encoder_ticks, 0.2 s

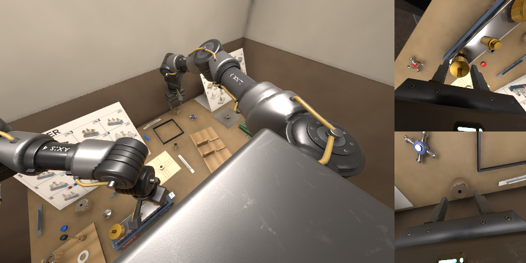R joints 92 23 -125 48 -57 19 123, 695 -366 74, 14 0 -99, 0 100 0, 61. L joints 92 -10 -105 127 -77 -6 168, 284 2 101, -1 2 -100, 84 54 0, 50. Torso joints 754. Base. Camera 107 -49 642, 47 -40 -79, -65 -76 0
3092,2313,622,2595,1402,2270,3442,61,3096,1937,854,3491,1177,1978,3958,50,754,0,0,2048

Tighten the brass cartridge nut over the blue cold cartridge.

3101,2316,623,2601,1396,2270,3443,61,3125,1936,846,3511,1206,1977,3940,50,747,0,0,2048
